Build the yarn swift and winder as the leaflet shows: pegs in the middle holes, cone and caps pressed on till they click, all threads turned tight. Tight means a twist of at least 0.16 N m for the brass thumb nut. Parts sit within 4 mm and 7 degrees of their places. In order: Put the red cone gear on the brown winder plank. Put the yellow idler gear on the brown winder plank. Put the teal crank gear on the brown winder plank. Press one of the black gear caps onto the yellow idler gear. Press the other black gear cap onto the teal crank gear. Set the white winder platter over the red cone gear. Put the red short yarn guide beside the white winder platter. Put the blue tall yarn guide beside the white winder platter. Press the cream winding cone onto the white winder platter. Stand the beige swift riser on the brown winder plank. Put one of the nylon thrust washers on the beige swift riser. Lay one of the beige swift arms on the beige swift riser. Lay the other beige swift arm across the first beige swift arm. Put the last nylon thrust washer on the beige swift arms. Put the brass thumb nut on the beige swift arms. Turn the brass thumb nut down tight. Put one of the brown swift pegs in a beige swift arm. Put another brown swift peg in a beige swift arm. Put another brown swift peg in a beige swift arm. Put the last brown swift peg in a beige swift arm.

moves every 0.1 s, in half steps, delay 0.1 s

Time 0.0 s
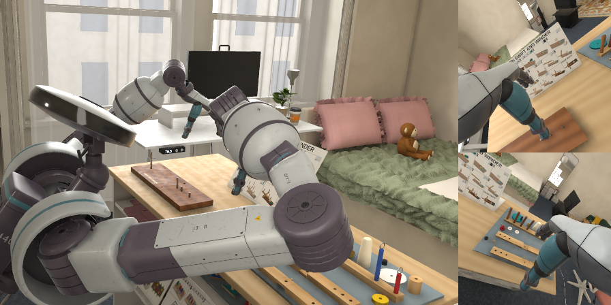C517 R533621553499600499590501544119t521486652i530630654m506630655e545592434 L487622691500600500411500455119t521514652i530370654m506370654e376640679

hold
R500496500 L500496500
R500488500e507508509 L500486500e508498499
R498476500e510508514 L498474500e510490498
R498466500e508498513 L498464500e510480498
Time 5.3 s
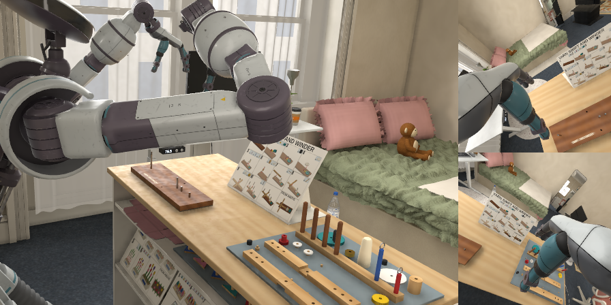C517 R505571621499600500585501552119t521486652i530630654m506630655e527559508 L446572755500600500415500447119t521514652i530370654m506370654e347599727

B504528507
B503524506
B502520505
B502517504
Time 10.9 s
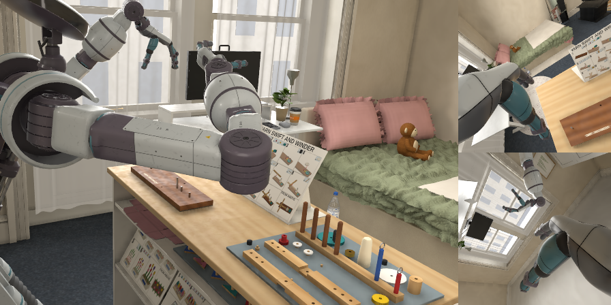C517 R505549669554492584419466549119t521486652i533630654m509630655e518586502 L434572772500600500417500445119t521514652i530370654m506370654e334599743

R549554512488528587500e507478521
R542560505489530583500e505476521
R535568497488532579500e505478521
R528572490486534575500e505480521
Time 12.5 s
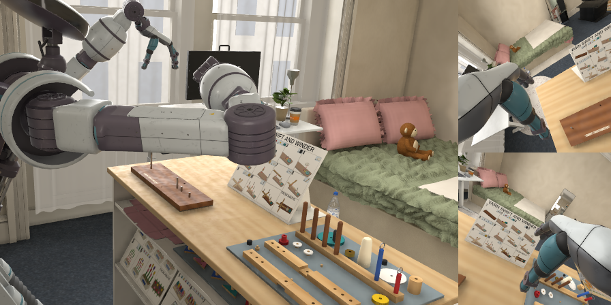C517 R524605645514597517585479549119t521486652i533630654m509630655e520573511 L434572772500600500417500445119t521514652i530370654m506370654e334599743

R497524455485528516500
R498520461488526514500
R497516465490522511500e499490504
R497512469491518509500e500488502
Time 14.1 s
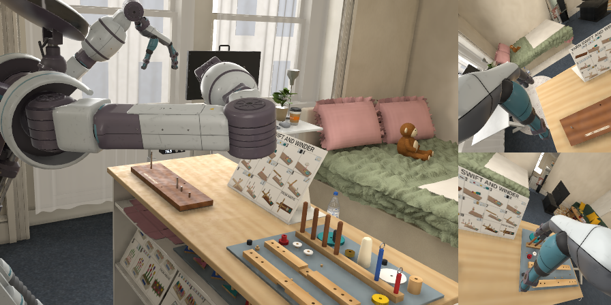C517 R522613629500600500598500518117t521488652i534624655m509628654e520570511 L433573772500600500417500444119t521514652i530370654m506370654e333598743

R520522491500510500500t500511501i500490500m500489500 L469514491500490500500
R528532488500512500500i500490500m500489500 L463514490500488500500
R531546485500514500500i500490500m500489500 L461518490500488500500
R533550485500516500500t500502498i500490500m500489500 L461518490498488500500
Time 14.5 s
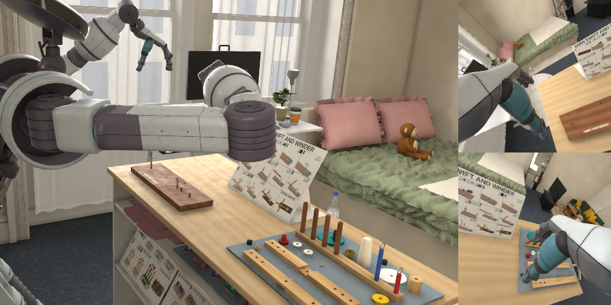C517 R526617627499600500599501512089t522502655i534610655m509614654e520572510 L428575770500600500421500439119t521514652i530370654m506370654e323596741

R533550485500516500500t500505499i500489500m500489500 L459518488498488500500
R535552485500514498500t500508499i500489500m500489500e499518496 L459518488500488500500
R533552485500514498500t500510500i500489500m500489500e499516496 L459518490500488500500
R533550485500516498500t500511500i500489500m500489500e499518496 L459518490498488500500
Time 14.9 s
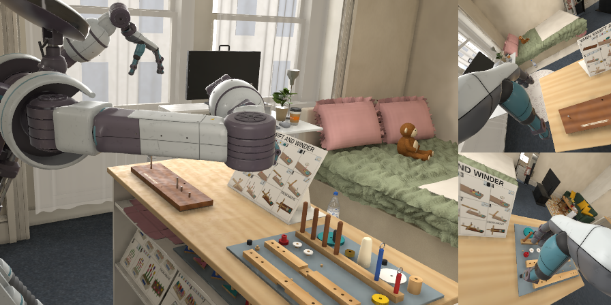C517 R533628624499600500600501501071t522507653i534597655m509600655e520577509 L419579768500600500426500432119t521514652i530370654m506370654e310594738

R535550483500516500500t500511500i500489500m500489500 L459516490498488500500
R535550485500516500500t500511500i500495500m500494500 L461516490500488500500
R533552483500516500500t500511500i500497500m500495500 L461518488500488500500
R533550485500514498500t500511500m500496500 L461518488500488500500
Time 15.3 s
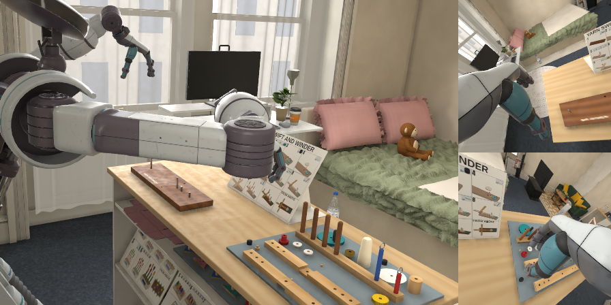C517 R540638620499600500599501489045t522520653i534584655m509587655e520581508 L411583765500600500433500426119t521514652i530370654m506370654e294584733

R535550483500514498500t499500500m500499500e500516500 L459516488498488500500
R533552483500516500500t500505499i500496499m500495499 L459516488498488498500
R535550483500516500500t500501500i500499500m500499500 L461516488498488498500
R535548485500516498500t500505500 L459516490500488498500
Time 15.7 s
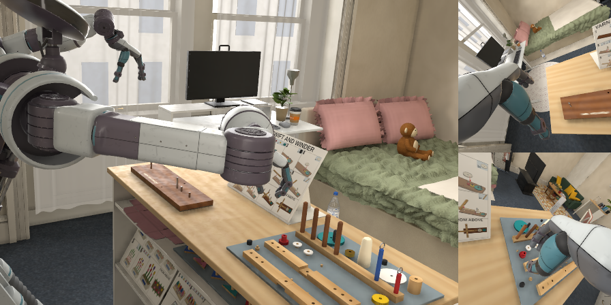C517 R547649617499600500598501478035t521527653i534582654m509584654e520586508 L403587762499600500440500420119t521514652i530370654m506370654e278564722

R535552485498516498500t500501500m500501500 L459518490500488500500
R532552487498514500500t500508499i500497499m500497499 L459516492500488500500
R530550487500514500500t500501500i500501500m501500500e499516506 L461516490498488500500
R528548486500514498500t500501500i499500500m500499500e499514506 L461518490498488500500
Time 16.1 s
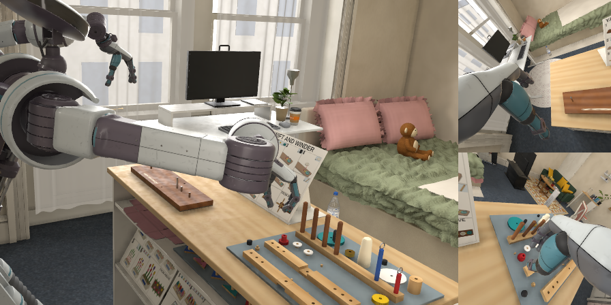C517 R554660614499600499595500467029t522532653i534581654m509582654e520591509 L394590760500600500447500415119t521514652i530370654m506370654e268552712

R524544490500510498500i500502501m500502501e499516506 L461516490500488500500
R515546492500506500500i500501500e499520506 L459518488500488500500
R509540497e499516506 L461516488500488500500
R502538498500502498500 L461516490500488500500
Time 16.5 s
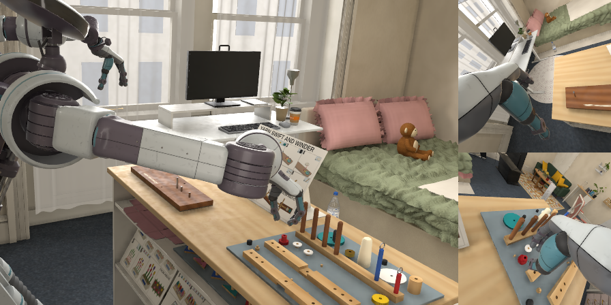C517 R559670611499600500592501460029t522533653i533582655m509583655e519594510 L386594758500600500455500411119t521514652i530370654m506370654e262545704

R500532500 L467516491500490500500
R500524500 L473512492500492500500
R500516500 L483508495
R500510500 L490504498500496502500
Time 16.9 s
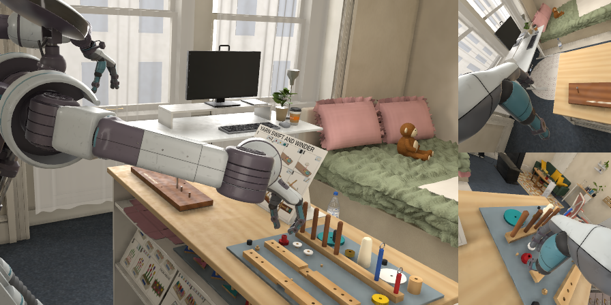C517 R560676611500600500591500459029t522533653i533583654m509583655e519597511 L379597756500600500461500408119t521514652i530370654m506370654e257541696

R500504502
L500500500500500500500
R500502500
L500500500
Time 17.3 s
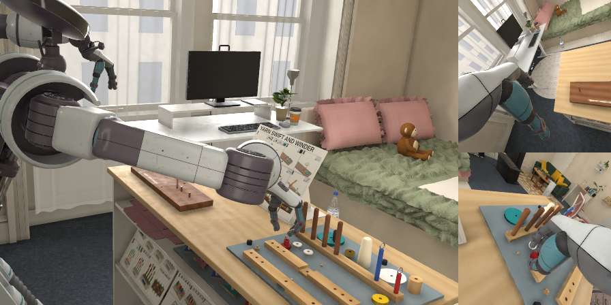C517 R560678611500600500591500459029t522533653i533583654m509583655e519598511 L378597755500600500463500407119t521514652i530370654m506370654e257541695

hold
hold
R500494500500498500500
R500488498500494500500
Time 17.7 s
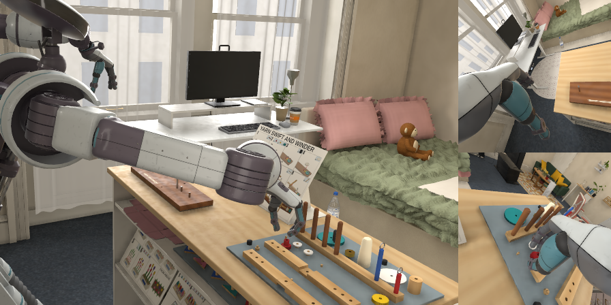C517 R560678611500600500591500460029t522533653i533583654m509583655e519598511 L378597755500600500463500407119t521514652i530370654m506370654e257541695

R503484494500486500500
R504486488500478500500
R507490483500470500500
R507496483500466500500e489482452
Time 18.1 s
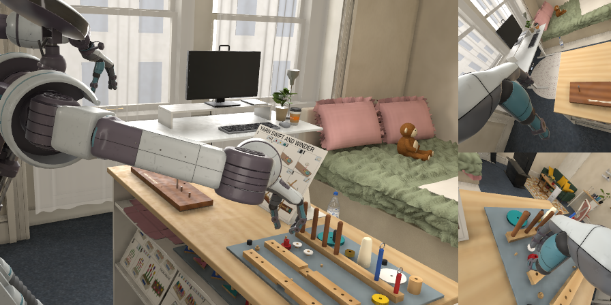C517 R560675610500600499596500471029t522533653i533583654m509583655e518597507 L378597755500600500463500407119t521514652i530370654m506370654e257541695

R506504485502468500500
R506510489502474502500
R503514492500484502500
R503514496500494500500
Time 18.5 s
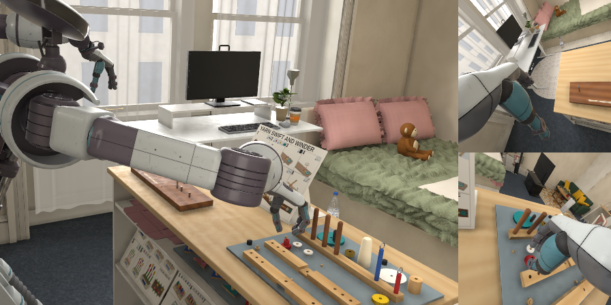C517 R562676607499600499600501492029t522533653i533583654m509583655e516594499 L378597755500600500463500407119t521514652i530370654m506370654e257541695

R500510500
R500504500
hold
R500500500
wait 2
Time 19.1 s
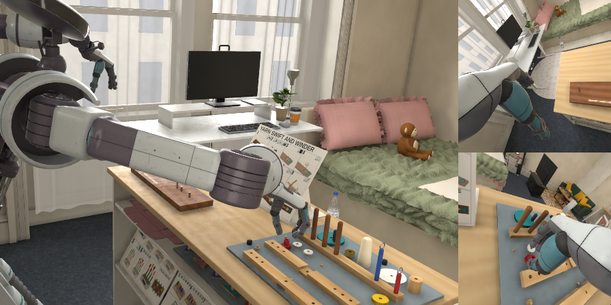C517 R562678607500600500600500493029t522533653i533583654m509583655e516595498 L378597755500600500463500407119t521514652i530370654m506370654e257541695

R500498500
R500494500500502500500
R500488500500508500500
R500486500500516500500
R500490498500526500500
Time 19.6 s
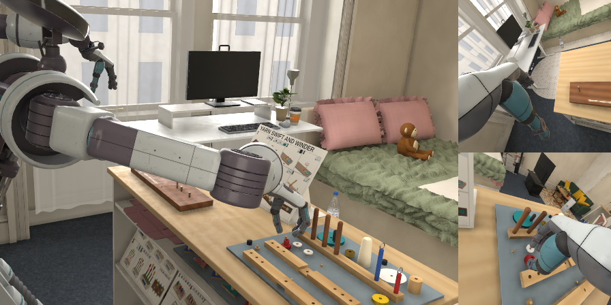C517 R562676607500600500599500489029t522533653i533583654m509583655e516595498 L378597755500600500463500407119t521514652i530370654m506370654e257541695

R498494498500534500500e510502530
R498498498500538500500
R500498498500540500500
R501500496498540500500
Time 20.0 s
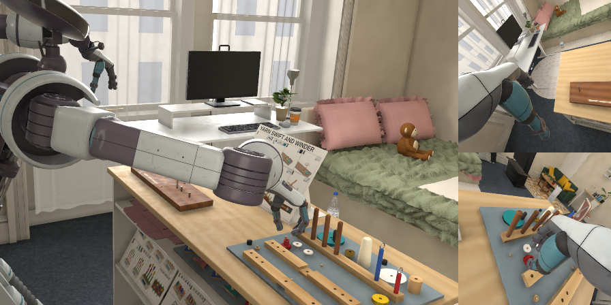C517 R562675606500600501594501465029t522533653i533583654m509583655e518596503 L378597755500600500463500407119t521514652i530370654m506370654e257541695

R498498498498540500500e510506540
R498500498498540500500
R500498498498540500500
R500500498500542502500
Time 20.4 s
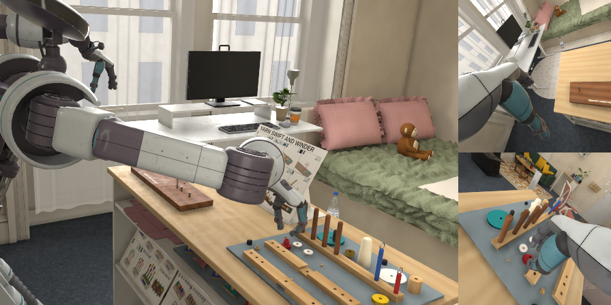C517 R561675606500600501580500440029t522533653i533583654m509583655e519598510 L378597755500600500463500407119t521514652i530370654m506370654e257541695

R498500498500540502500e505508535
R498500498498540500500
R500498498498538500500e507496535
R498508498498532502500e507488531
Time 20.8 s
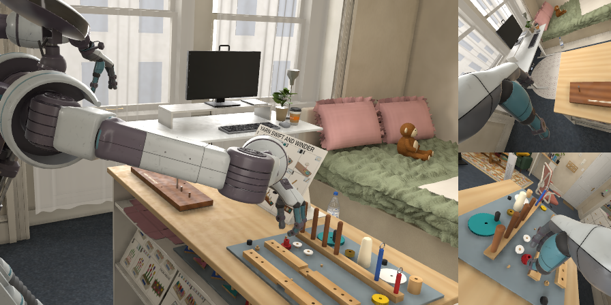C517 R561674605500600501558501419029t522533653i533583654m509583655e520600517 L378597755500600500463500407119t521514652i530370654m506370654e257541695

R500512498498526500500e505492523
R500514500500516500500e501502516
R500516500
R502510500500502500500
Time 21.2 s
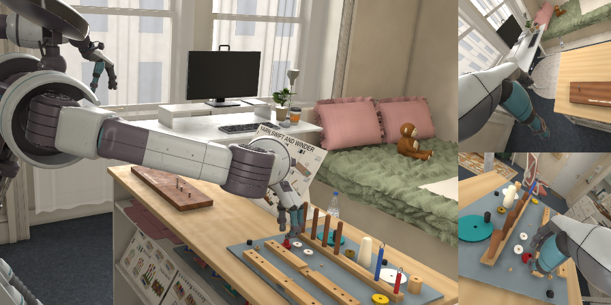C517 R561677605500600500544500410029t522533653i533583654m509583655e521599522 L378597755500600500463500407119t521514652i530370654m506370654e257541695

R500506500
hold
hold
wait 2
R500506500
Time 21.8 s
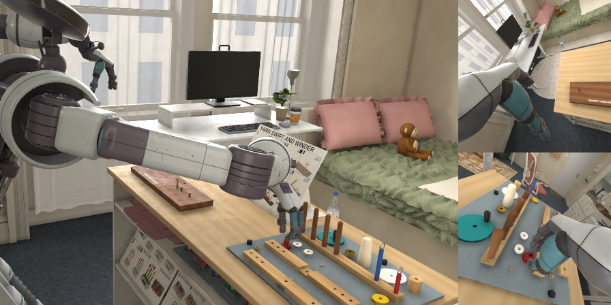C517 R561678605500600500544500410029t522533653i533583654m509583655e521600523 L378597755500600500463500407119t521514652i530370654m506370654e257541695

R500512500
R500522500
R502528500
R502530500
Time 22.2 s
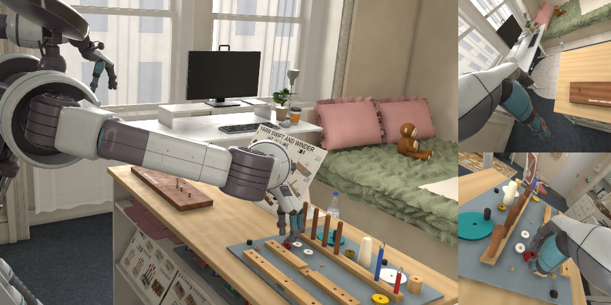C517 R561681605500600500544500410029t522533653i533583654m509583655e521601523 L378597755500600500463500407119t521514652i530370654m506370654e257541695

R500526500
R498516500
R500506500
R500500500500500500500
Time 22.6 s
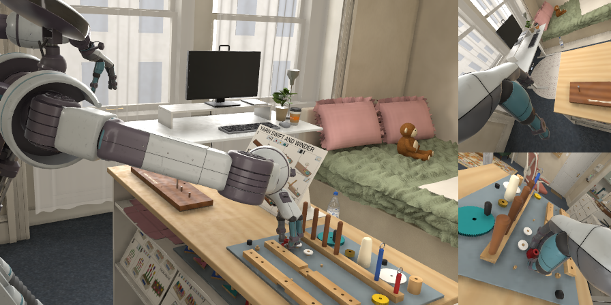C517 R561686605500600500544500410029t522533653i533583654m509583655e520604524 L378597755500600500463500407119t521514652i530370654m506370654e257541695

R500500500t500501500i500499500m500498499
Rt500504500i500496500m500494499
Rm500495500
Rt500503500i500496500m500496500
Rt500503500i500496500m500496500
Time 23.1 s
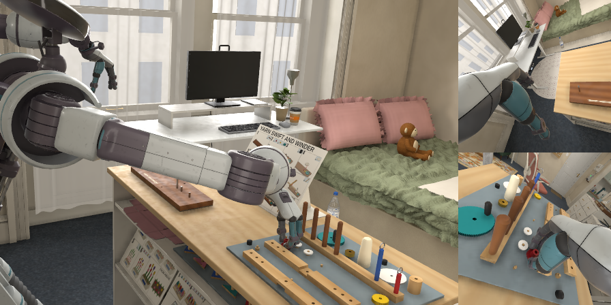C517 R561686605500600500544500410021t522537653i533579654m509578654e520604524 L378597755500600500463500407119t521514652i530370654m506370654e257541695

Ri500496500m500495500
Rt499503500i500496500
Rt499503500i500495500m500501500
Rt500501500
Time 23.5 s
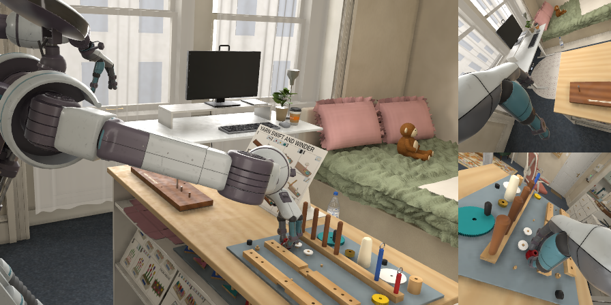C517 R561686605500600500544500410015t522539653i533574655m509575655e520604524 L378597755500600500463500407119t521514652i530370654m506370654e257541695

Rt500499500i500495500
Ri500495500
Ri500494500
hold
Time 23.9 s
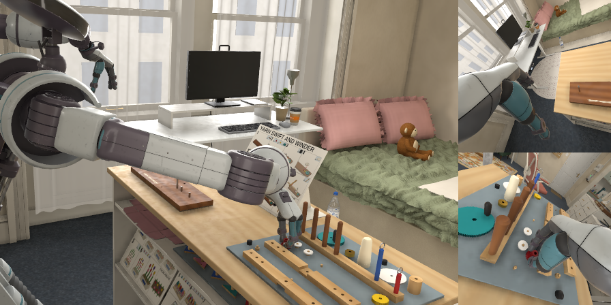C517 R561685605500600500544500410015t521538653i534570655m509576655e520603524 L378597755500600500463500407119t521514652i530370654m506370654e257541695

R500502502t500505499i499498498m500498499
Rt501509498i499497498m500497499
Rt501511497i499496498m500496498
hold
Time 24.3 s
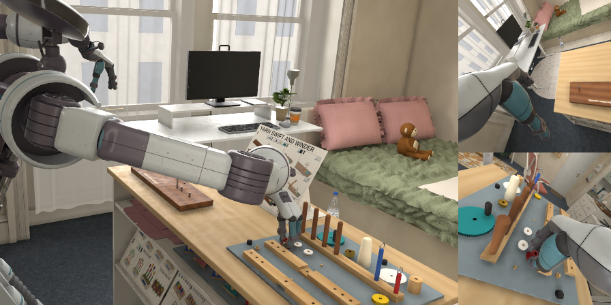C517 R561685605500600500544500410012t521539653i534569655m509575654e520604524 L378597755500600500463500407119t521514652i530370654m506370654e257541695

Rm500496498
Rt502508498
hold
hold
R500498500
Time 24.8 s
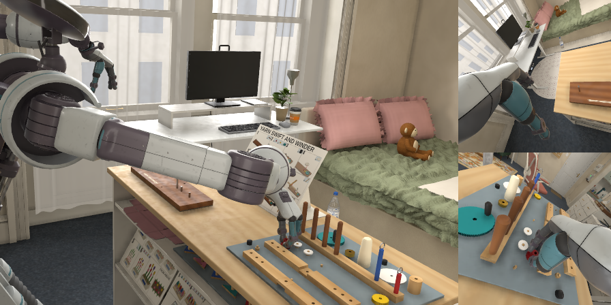C517 R561685605500600500544500410011t521540653i534569655m509575654e520604524 L378597755500600500463500407119t521514652i530370654m506370654e257541695

R500494500
R498480502500498500500t501506499m499496499
R493466507500496500500t501505499i499496499e504478499
R478460523500492500500
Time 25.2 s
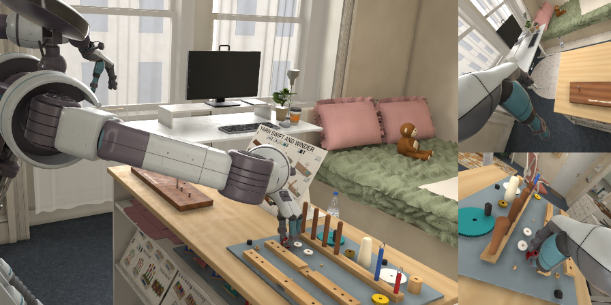C517 R561684605500600500545500410011t521540653i534569655m509575654e520603523 L378597755500600500463500407119t521514652i530370654m506370654e257541695

R461464542500484500500i499497499m500497499e507468521
R441474564500476500500e508462538
R429482576500472500500e507472548
R422490583500470502500t501506499e507474560
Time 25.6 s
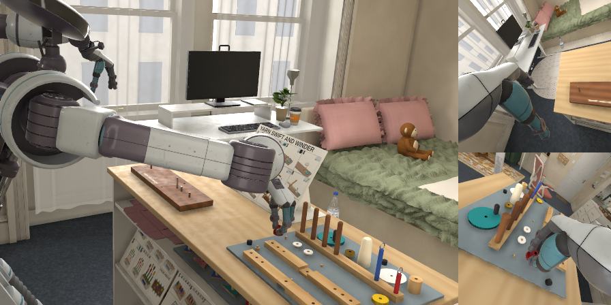C517 R554676613500600501554500416011t521540653i534569655m509575654e522596527 L378597755500600500463500407119t521514652i530370654m506370654e257541695

R422490585500468502500e506466566
R422488585500468502500t501507498i499496498m500496498e502476565
R420488585500468500500t501506498e498490566
R420488585500468500500t501505499i499497499m500497498e496496566
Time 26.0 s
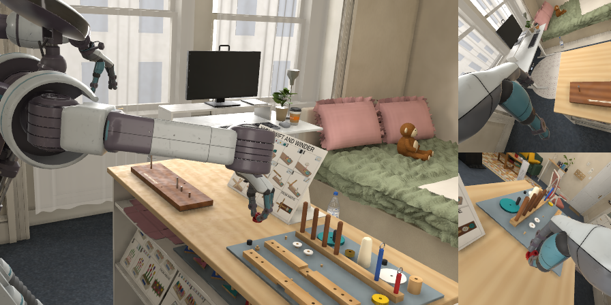C517 R537674631500600500572500430011t521540653i534569655m509575654e523591540 L378597755500600500463500407119t521514652i530370654m506370654e257541695

R420490585500468502500e495494568
R420490585500468502500e493488572
R420490585502468500500e490462579
R422486585502468500500e485458581
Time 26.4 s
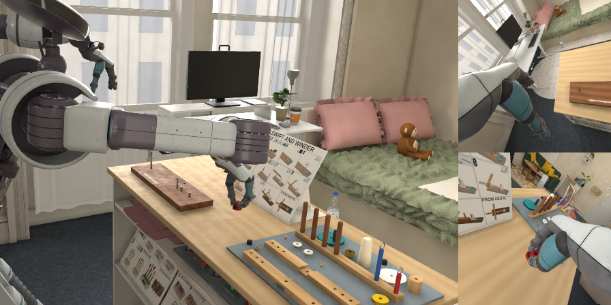C517 R520672648499600499586500449010t521540653i533569655m509574653e521589555 L378598755500600500463500407119t521514652i530370654m506370654e257541695

R422488585500468500500t501505499i499495499m500499501e482476578
R420490585500466502500t501506499e480492574
R420490585502466500500i499495498m500499500e476492573
R422490583502468500500t502507498i499495498m500498499e474492573
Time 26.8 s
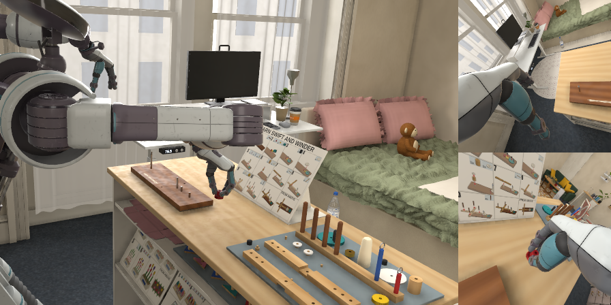C517 R503669666500600499596500471009t521541653i533569655m509572654e517583573 L378597755500600500463500407119t521514652i530370654m506370654e257541695

R422488583502468500500t502508498e470492572
R420490583500468502500t502509498i499493498m500497499e468496572
R422486585502468500500e467492570
R422490583502468500500e465494567
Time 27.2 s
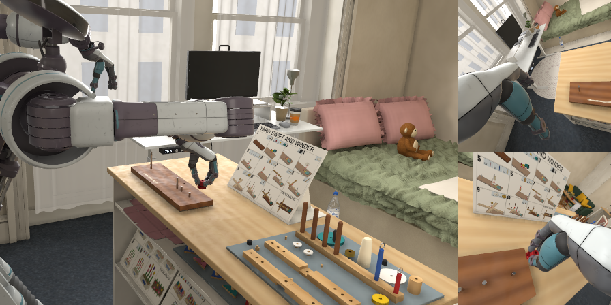C517 R486667684500600499600500494008t521542653i534569655m509572653e511581588 L378597755500600500463500407119t521514652i530370654m506370654e257541695

R425490579502470500500e464494563
R432490570502474500500e467508554
R442492560502476500500e473518542
R456496546502480500500e479514531
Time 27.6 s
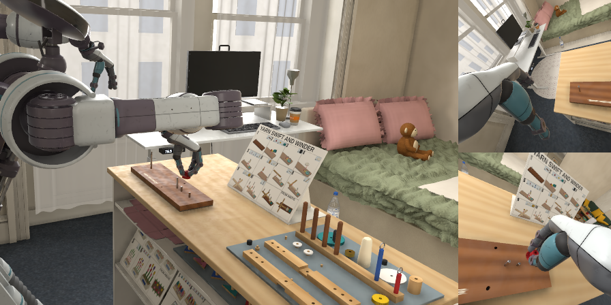C517 R470665700500600500599500516008t521542653i534568655m509571653e503581602 L378597755500600500463500407119t521514652i530370654m506370654e257541695

R468496536502486500500e482504524
R480504523500492500500e487504516
R488512512500496502500e492508511
R495518505
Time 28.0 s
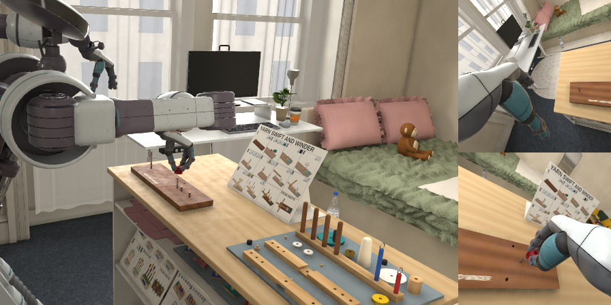C517 R463664708500600500596500527008t521542653i534568655m509571653e499583608 L378597755500600500463500407119t521514652i530370654m506370654e257541695

R498514502502498500500
R500510500
hold
hold
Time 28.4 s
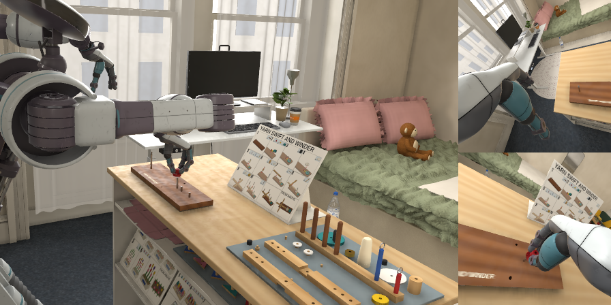C517 R462667709499600500596501528008t521542653i534568655m509571653e499584609 L378597755500600500463500407119t521514652i530370654m506370654e257541695

hold
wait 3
R500504500
R500508500
R500510500
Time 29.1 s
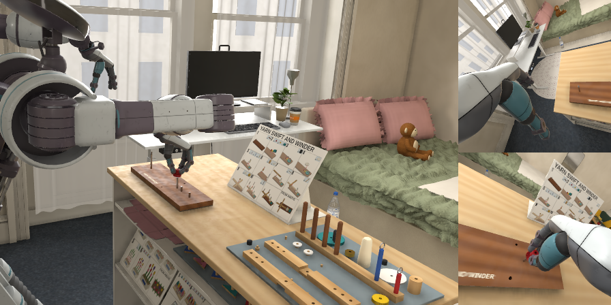C517 R462668709499600500596501528008t521542653i534568655m509571653e499585609 L378597755500600500463500407119t521514652i530370654m506370654e257541695

R500508500
R500508500
R500508500
R500512500
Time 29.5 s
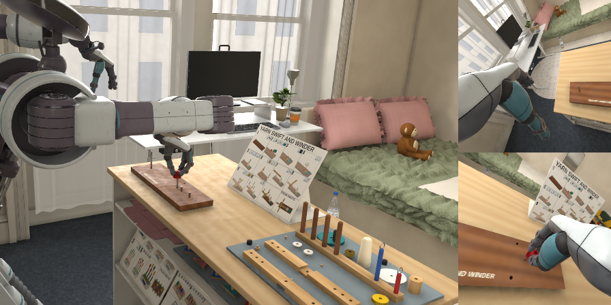C517 R462669709499600500596501528008t521542653i534568655m509571653e499586609 L378597755500600500463500407119t521514652i530370654m506370654e257541695

R500500500
hold
R502500500
Rt503509497i499494498m500496498
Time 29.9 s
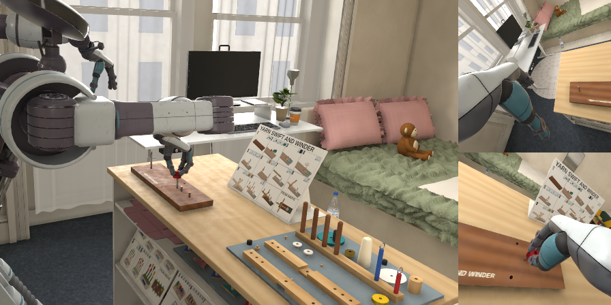C517 R462669709499600500596500528008t521542653i534568655m509571653e499586609 L378597755500600500463500407119t521514652i530370654m506370654e257541695

hold
hold
hold
R500496500
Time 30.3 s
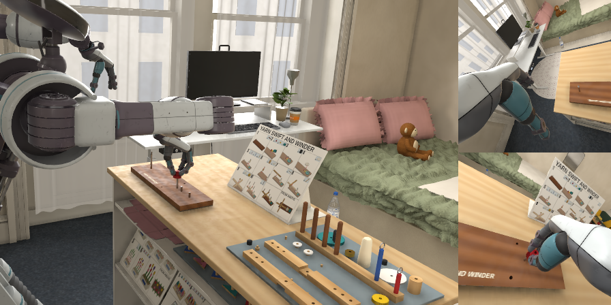C517 R462669709499600500596501528007t522542653i534568655m509571653e499586609 L378597755500600500463500407119t521514652i530370654m506370654e257541695

R500494500500500498500
R502496502501500496500
hold
R500504500
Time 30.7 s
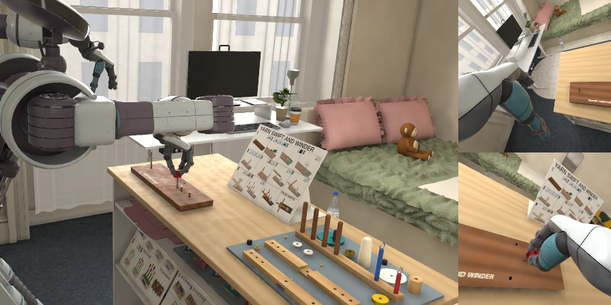C517 R462669709501600500596499528007t522542653i534568655m509571653e498586609 L378597755500600500463500407119t521514652i530370654m506370654e257541695

R500508500
R500510500
R500510500
R500512500
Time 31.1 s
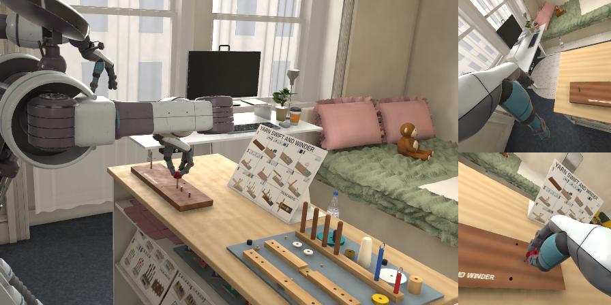C517 R462670709501600500596499528007t522542653i534568655m509571653e498586609 L378597755500600500463500407119t521514652i530370654m506370654e257541695

R500512500t501508498i498495498
R500512500
R500512500
R500512500
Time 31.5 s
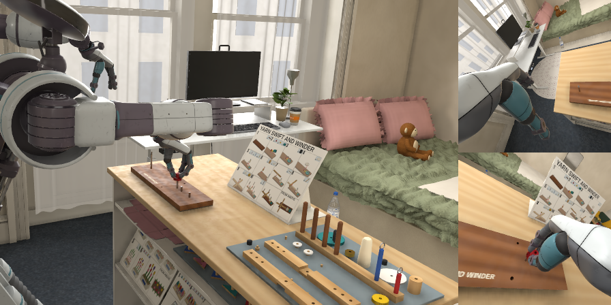C517 R462672709501600500596499528007t522541653i534568655m509571653e498588609 L378597755500600500463500407119t521514652i530370654m506370654e257541695

R500510500
R500510500
R500512500e497500504
R500512500
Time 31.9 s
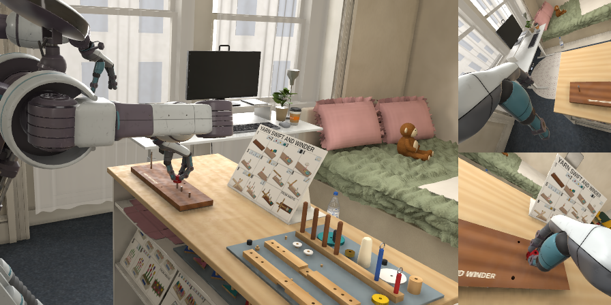C517 R462675709501600500596499528007t522541653i534568655m509570653e498590609 L378597755500600500463500407119t521514652i530370654m506370654e257541695

R500510500
R500512500t501507498m499498499
R500512500t500506499i500496499m499499500
R500512500
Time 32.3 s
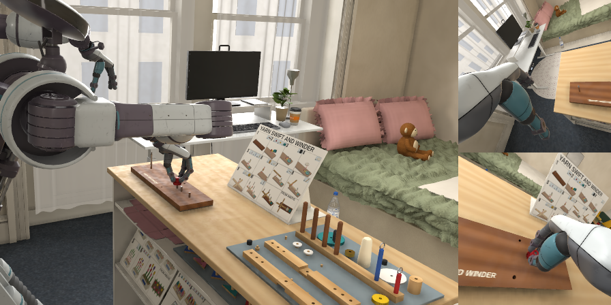C517 R462677709501600500596499528008t522541653i534568655m509570653e497590610 L378597755500600500463500407119t521514652i530370654m506370654e257541695

R500510500
R500512500i499497499
R500512500
R500512500
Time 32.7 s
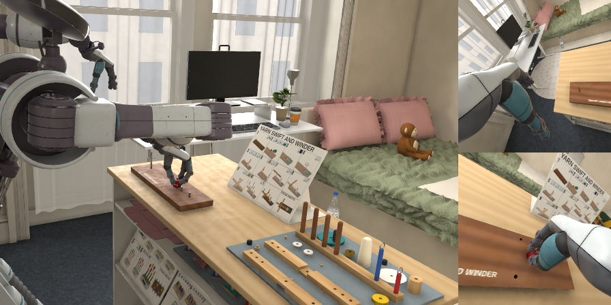C517 R462679709501600500596499528007t521541653i534568655m508571653e497592610 L378597755500600500463500407119t521514652i530370654m506370654e257541695

R500508500
hold
hold
Rt501503499i499498499
